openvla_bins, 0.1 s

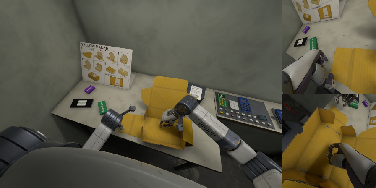R 181 191 658, 37 68 64, -86 -2 51, 0, tips 33 78 95, 29 110 121, 5 40 64, -10 37 58, -22 37 55. L -129 184 668, 17 71 68, 51 53 -68, 29, tips 16 -17 107, 16 -77 107, 6 -44 74, -10 -40 66, -21 -39 60. Head 18 52. Camera 1533, 0 -62 -79

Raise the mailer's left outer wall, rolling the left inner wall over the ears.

128 128 128 128 128 128 0 128 128 128 128 128 128 128 128 128 128 128 128 128 128 128 129 128 131 125 120 119 77 128 128 128 128 128 128 128 128 128 128 128 128 128 128 128 128 128
